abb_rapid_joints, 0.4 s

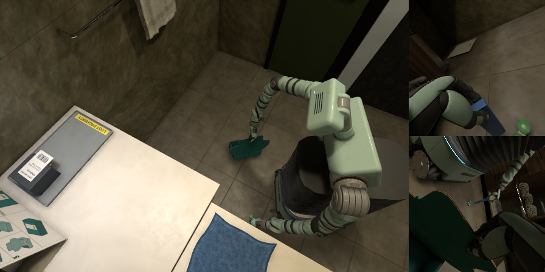R joints 67 60 -111 68 16 37 -20, 442 -315 290, 33 9 -94, -23 97 1, 0, tips 12 34 104, 17 43 105, 4 44 104. L joints 22 11 -15 46 31 3 7, 401 205 165, 2 -28 -96, -99 -16 2, 10, tips 13 -27 105, 18 -49 105, 3 -50 105. Torso joints 17. Base. Camera 651 501 1757, 6 -49 -87, -100 -9 -2
T_ROB_R: MoveAbsJ [66.5,60.0,-111.4,67.7,15.6,36.7,-20.3], vmax, fine, tool0;
T_ROB_R: g_MoveTo 0.0;
T_ROB_R: Set_thumb [12.0,33.7,104.0];
T_ROB_R: Set_index [17.1,43.0,104.6];
T_ROB_R: Set_middle [4.3,44.4,104.4];
T_ROB_L: MoveAbsJ [22.2,11.1,-14.7,46.3,30.7,2.7,6.9], vmax, fine, tool0;
T_ROB_L: g_MoveTo 9.7;
T_ROB_L: Set_thumb [13.3,-27.0,104.5];
T_ROB_L: Set_index [17.5,-48.6,105.3];
T_ROB_L: Set_middle [2.9,-49.8,105.3];
Set_torso [17.5];
Set_base [0.0,0.0,0.0];

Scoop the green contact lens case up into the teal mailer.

T_ROB_R: MoveAbsJ [64.6,56.2,-111.5,60.4,14.0,38.9,-20.2], vmax, fine, tool0;
T_ROB_R: Set_thumb [15.5,60.2,90.5];
T_ROB_R: Set_index [16.3,25.9,95.6];
T_ROB_R: Set_middle [4.3,38.4,101.5];
T_ROB_L: g_MoveTo 0.0;
T_ROB_L: Set_thumb [16.0,-48.3,96.3];
T_ROB_L: Set_index [16.7,-34.4,99.3];
T_ROB_L: Set_middle [3.7,-42.6,102.2];
Set_base [-0.1,0.0,0.0];
